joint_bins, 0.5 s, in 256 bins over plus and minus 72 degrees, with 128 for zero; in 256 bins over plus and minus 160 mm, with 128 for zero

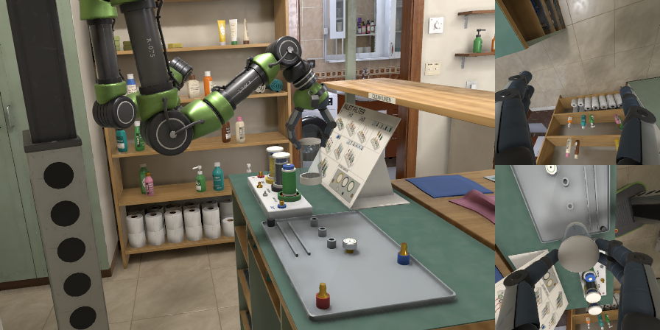R joints 2 -1 124 -13 -86 -163, 480 -255 1099, -3 0 -100, -92 38 3, 50, tips 0 -33 145, 12 34 147, -12 34 147. L joints 32 -5 119 -41 -113 -83, 344 461 1051, 17 10 -98, -78 62 -7, 126, tips 0 75 145, 12 -74 147, -12 -74 147. Torso joints 806. Base. Camera -161 -1171 1345, 43 86 -26, 89 -46 -5

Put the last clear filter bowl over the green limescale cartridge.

103 139 122 130 124 124 71 128 128 128 128 128 128 128 128 128 128 128 128 128 128 128 255 128 128 128 128 128 128 128 128 128 128 128 128 128
